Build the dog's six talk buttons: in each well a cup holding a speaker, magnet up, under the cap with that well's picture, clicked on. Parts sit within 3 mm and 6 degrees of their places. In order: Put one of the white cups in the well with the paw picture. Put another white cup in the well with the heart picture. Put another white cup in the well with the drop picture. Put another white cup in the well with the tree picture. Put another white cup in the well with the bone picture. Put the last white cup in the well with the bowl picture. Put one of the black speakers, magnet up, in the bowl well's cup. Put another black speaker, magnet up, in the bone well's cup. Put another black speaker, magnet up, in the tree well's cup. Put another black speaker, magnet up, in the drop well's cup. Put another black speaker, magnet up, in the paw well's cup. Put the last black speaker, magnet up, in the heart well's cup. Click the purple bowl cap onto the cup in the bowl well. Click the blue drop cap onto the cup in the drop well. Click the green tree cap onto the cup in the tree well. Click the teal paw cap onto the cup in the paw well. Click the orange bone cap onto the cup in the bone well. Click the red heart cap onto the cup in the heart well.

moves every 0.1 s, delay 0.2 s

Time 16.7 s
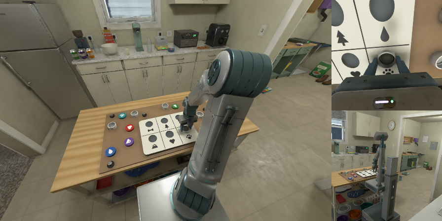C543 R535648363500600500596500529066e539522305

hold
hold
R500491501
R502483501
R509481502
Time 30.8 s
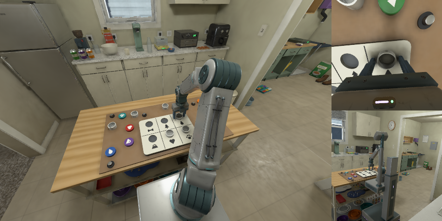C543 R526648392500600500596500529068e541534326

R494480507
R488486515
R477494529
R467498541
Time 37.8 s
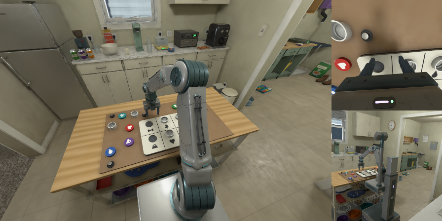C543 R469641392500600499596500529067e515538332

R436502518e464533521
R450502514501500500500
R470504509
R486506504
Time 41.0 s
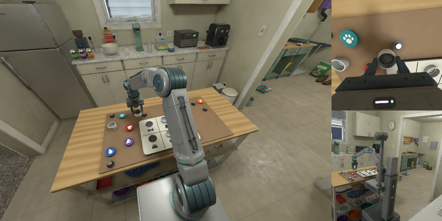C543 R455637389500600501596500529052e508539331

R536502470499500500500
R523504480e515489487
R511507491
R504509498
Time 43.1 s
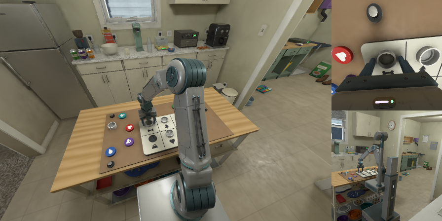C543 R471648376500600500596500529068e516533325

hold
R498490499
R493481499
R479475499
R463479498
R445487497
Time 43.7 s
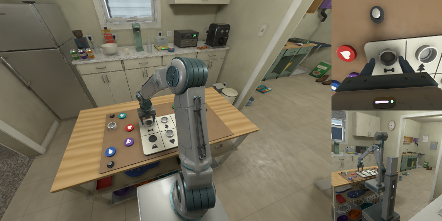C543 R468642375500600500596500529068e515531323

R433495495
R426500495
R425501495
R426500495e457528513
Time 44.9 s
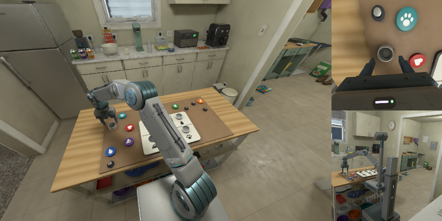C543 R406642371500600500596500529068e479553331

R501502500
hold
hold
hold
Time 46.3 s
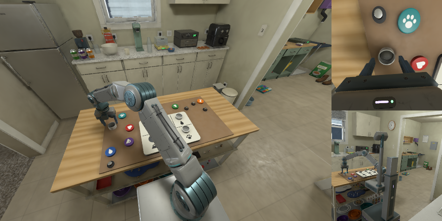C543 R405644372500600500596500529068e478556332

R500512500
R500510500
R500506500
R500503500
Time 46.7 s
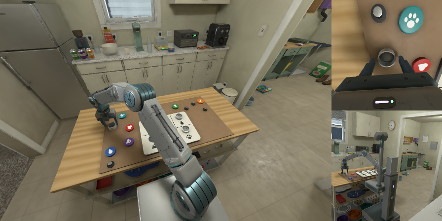C543 R405648372500600500596500529068e477557333

hold
hold
R500500500500500500475
hold
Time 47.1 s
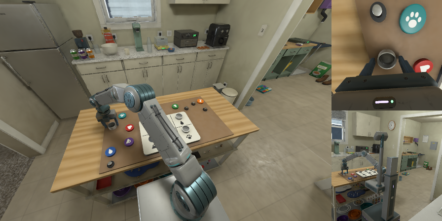C543 R405650372500600500596500529068e476558333

hold
hold
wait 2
R508490497
R519479494
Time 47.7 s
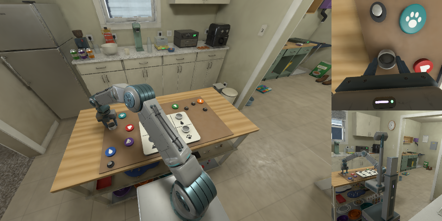C543 R405650372500600500596500529053e476558333

R537469488
R552468482
R564477477
R569489475
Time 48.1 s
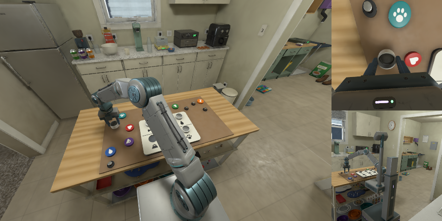C543 R415641369499600500596500529053e483550330

R571498475e545465474
R570500475
R571499475
R570499475
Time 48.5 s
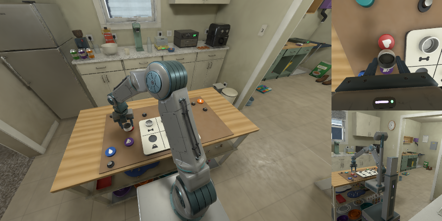C543 R442637359499600501596501529053e501532319

R567499477
R560500479
R545502484
R529504489
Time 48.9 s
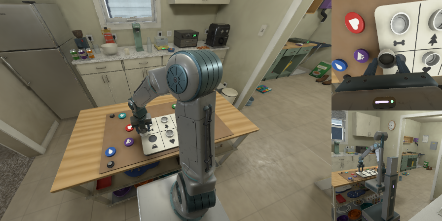C543 R469637350499600501596500529053e515522305

R514507495
R505509498
R501508500
R500506500
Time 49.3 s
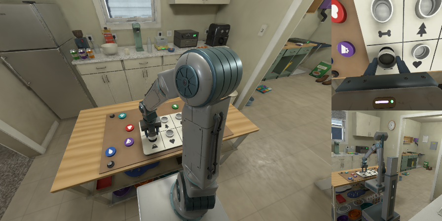C543 R480640346500600500596500529053e520519298

hold
hold
hold
R500504500
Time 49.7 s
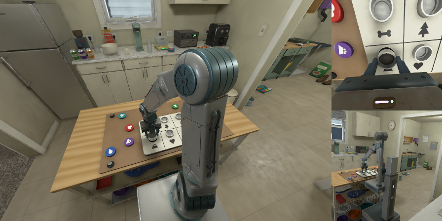C543 R480642346500600500596500529053e519520299

R499509500
R499511500
R500510500
R500508500
R500508500
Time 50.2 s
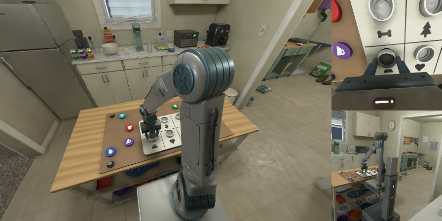C543 R480645346500600500596500529053e519521302

R500506500
R500505500500500500515
R500503500
hold
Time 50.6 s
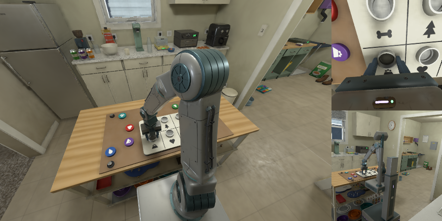C543 R480648346500600500596500529053e518522304

hold
hold
hold
R498490498
R494480496
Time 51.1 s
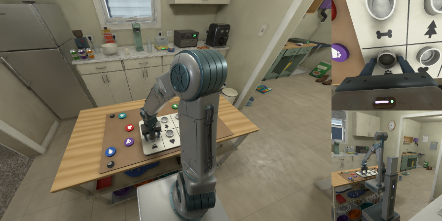C543 R480648346500600500596500529068e518522305

R483473487
R470474478
R455483467
R444493460500500500466
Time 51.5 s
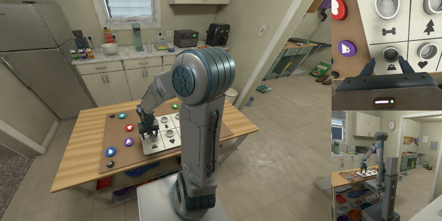C543 R475641342500600500596500529068e518520299

R439499456
R438500455
R439500455e472509512
R440501457
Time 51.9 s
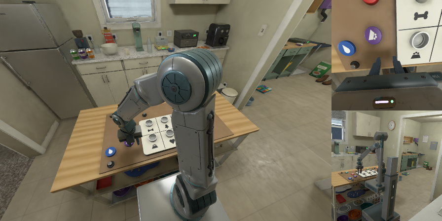C543 R453637326500600501596500529034e512519295

R449502462
R459504470
R476509482
R488515492
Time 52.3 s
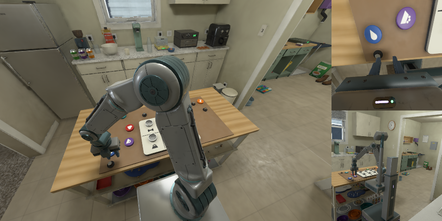C543 R431638310500600500596500529034e500523299

R497515498500500500500
R500512500
R500506500
hold
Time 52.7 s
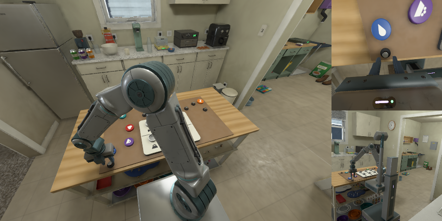C543 R426644306500600500596500529034e492527302

hold
R498500501
R496500502
hold
R499500501
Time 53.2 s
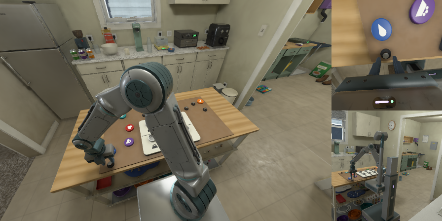C543 R426644307500600500596500529034e492528302

R500500500
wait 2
R500504501
R500509501
R500514501
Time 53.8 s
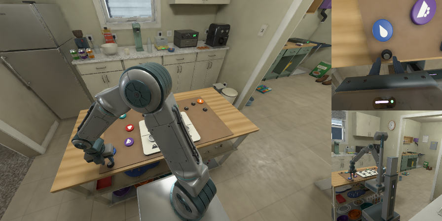C543 R425644307500600500596500529034e491528303

R500515500
R500513500
R501508500
hold
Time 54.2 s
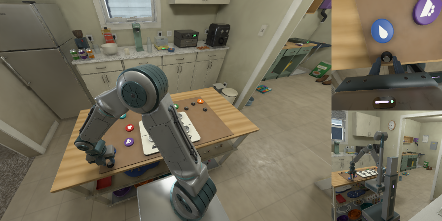C543 R425650307500600500596500529034e488530305

R500501500
hold
R500500500500500500466
hold
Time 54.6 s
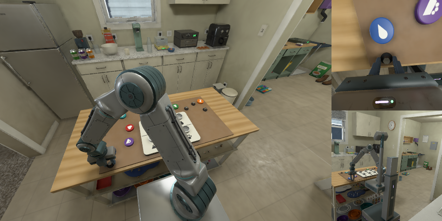C543 R425651307500600500596500529034e487531305

hold
hold
hold
hold
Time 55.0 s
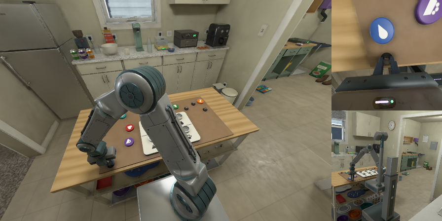C543 R425651307500600500596500529018e487531305

R502490501
R506479504
R518466513
R532461522
R547469533
R556483540
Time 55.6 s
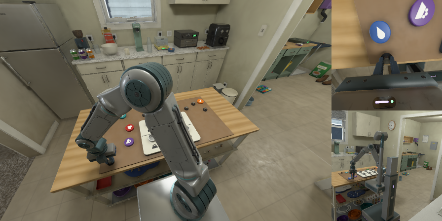C543 R428644309500600501596500529018e493527302

R562494544
R563498544500500500500
R563499544
R561500543
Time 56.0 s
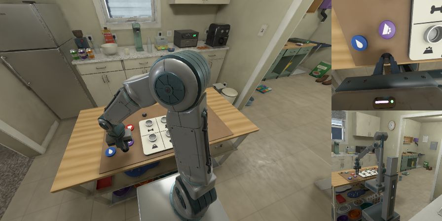C543 R449635324500600500596500529018e510520296

R553500537
R542501529
R526503518
R512505509
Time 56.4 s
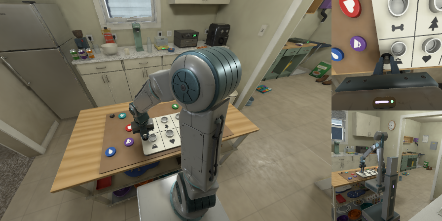C543 R473635341499600500596501529018e518518293

R503508503
R500508501
R500507500
R500504500e503502505
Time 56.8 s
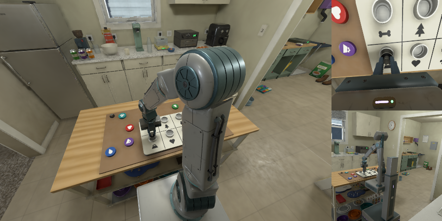C543 R480637346500600501596500529018e520519295

hold
hold
hold
R500505499
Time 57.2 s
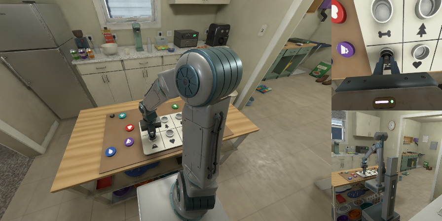C543 R480639346500600501596500529018e520519297

R500509499
R500513500
R500514500
R501514500
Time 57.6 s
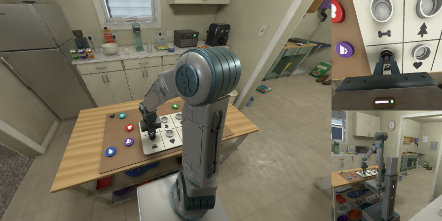C543 R480641346500600500596500529018e520520299

R500512500
R500509500
R500506500500500500510
R500503500500500500503
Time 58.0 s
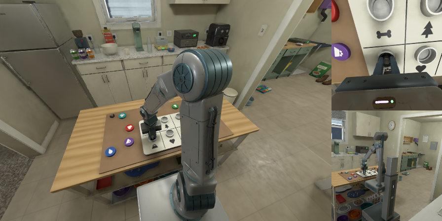C543 R480646346500600500596500529018e519521303

hold
hold
hold
hold
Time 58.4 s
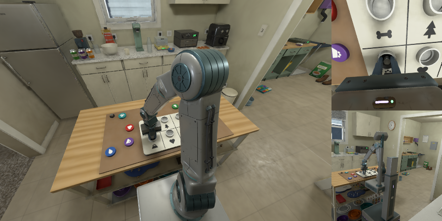C543 R480648346500600500596500529021e518522305

hold
R500491500
R500483500
R498481501
R494487504
R481494512500499500500
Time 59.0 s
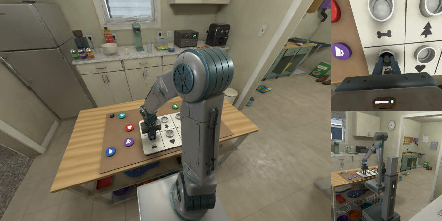C543 R480643346500600501596500529021e519520301

R467498520501499501513
R451501530503498501500
R441501537504498501500
R434501541504498501500
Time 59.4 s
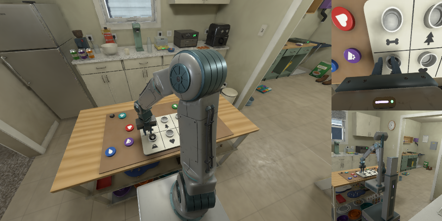C543 R471641352499600501595500530034e517522304

R433501541504498501500
R433500541504498502500
R434500541504498502500
R434500542504498502500
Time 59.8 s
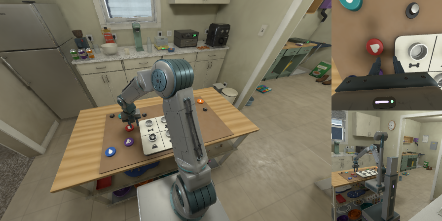C543 R441641370498600507594500533034e502534322

R433501541505498502500
R433500541505498502500e457548524
R435500540504498502500
R444501536504498502500
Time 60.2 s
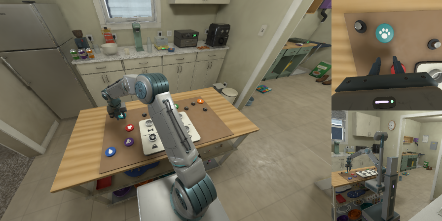C543 R414641386496599512593500536034e485551333

R456502528
R473504517
R487506509502500501500
R496507503
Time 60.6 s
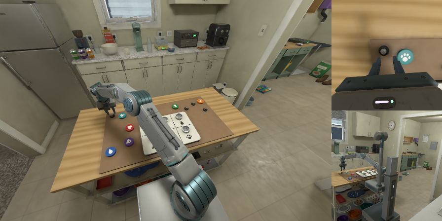C543 R397642397494599515593500537034e472568337

R499504501
R500503501
hold
hold
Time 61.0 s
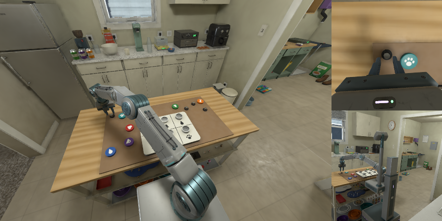C543 R395644398494598516593500537034e469573337

hold
R499500503
R498500506
hold
hold
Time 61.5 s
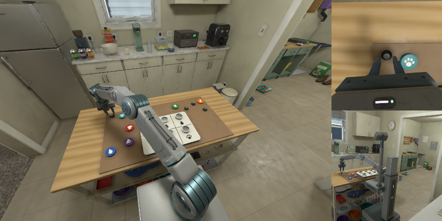C543 R395644399493598516593500537034e469574338

R500499500
hold
hold
R500504500
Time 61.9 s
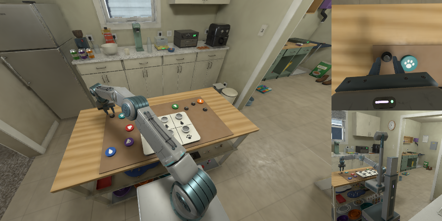C543 R394644400493598516593500537034e468576338

R500509499
R500514499
R500514500
R500512501
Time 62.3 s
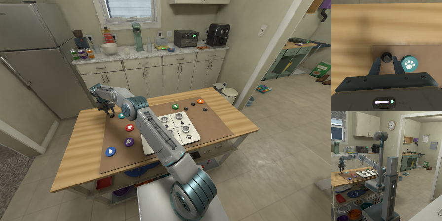C543 R394646400493598516593500537034e468576338

R500508500
hold
hold
R500500500
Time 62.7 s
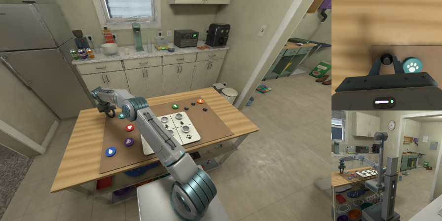C543 R394651400494598516593500537034e468578339

R500500500500500500466
hold
hold
hold
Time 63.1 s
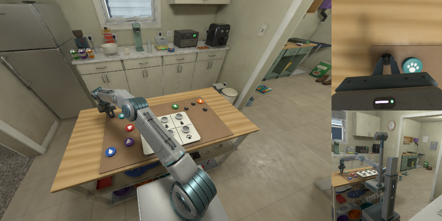C543 R394651400494598516593500537018e468578339

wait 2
R502490499
R507479498
R521465494500499500500
R536460490499498500500
R553468485499498500500
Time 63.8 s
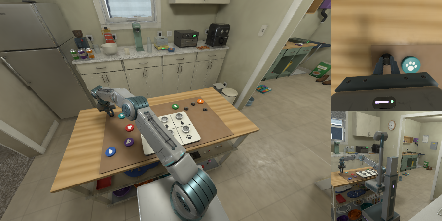C543 R395647399493598516593500537018e469575338

R565483480499497500500e555441488
R571494477500497500500e556447485
R572497477500497500500
R571499478499497499500
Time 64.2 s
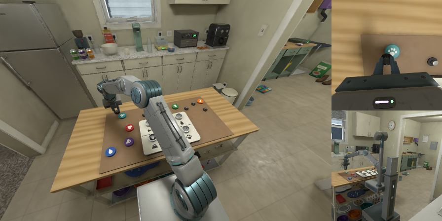C543 R414636394493598516592500540018e486552334

R571500478499497499500
R571500478499497500500
R570500478499497500500
R560500482
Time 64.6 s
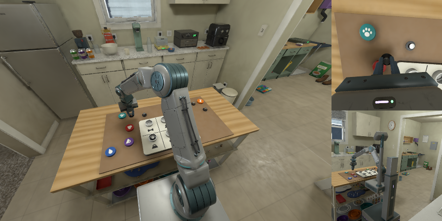C543 R443635385492598516590500544018e506535325

R547501486500498500500
R528503491
R514505496
R504507499
